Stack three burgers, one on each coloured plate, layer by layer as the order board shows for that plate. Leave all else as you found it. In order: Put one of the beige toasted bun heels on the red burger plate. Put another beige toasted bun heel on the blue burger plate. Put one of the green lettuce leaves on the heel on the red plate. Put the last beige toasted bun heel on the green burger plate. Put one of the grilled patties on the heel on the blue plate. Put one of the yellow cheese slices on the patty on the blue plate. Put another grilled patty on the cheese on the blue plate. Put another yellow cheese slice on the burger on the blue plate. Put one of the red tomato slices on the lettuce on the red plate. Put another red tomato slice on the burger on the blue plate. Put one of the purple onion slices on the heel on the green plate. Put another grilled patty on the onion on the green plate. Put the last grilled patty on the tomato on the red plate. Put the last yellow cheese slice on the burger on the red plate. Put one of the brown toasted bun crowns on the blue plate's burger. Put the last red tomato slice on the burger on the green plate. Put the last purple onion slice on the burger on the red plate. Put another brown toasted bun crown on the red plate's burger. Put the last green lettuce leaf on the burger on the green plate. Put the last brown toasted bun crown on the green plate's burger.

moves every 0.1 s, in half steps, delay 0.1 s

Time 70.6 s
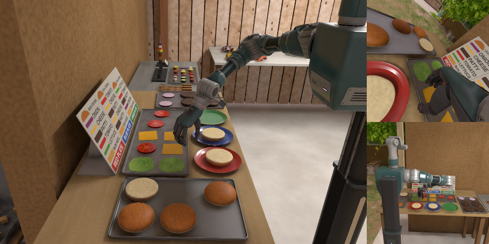C526 R509646498499600500425500434047t515511624i521574625m504573625r488574622l473576609e576567569

R463494443t500502500
R476496466501498502500t501510499i500493499m500496499
R493498483t500504500i500499500m499500500
Rt500508499i500497500m500499500
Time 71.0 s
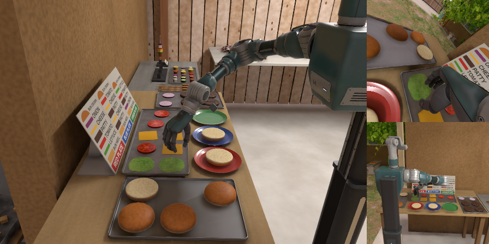C526 R502646487499600500427499432031t515523624i521568625m504570625r488572622l472574609e570570564

Rt499500500i500503500m500502500
Rt500499500
Rm500501500
R502500499
